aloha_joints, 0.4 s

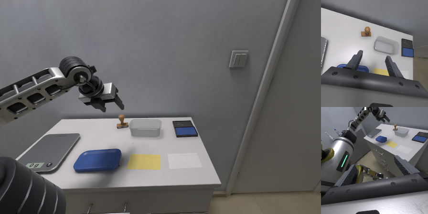R joints 64 37 -21 117 -55 89 -12, 306 -72 342, -24 86 -46, 97 20 -13, 110. L joints 107 113 -86 122 -107 80 51, 336 537 199, 53 28 -80, 64 -75 16, 66. Torso joints 388. Camera 107 63 442, 66 61 -44, 68 -73 0
[1.871, 1.970, -1.501, 2.128, -1.864, 1.401, 0.889, 0.60, 1.115, 0.637, -0.366, 2.040, -0.964, 1.551, -0.203, 1.00, 0.388]

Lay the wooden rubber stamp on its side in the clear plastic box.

[1.730, 1.713, -1.629, 1.791, -2.046, 1.307, 1.029, 0.60, 1.115, 0.637, -0.367, 2.039, -0.964, 1.551, -0.204, 1.00, 0.388]
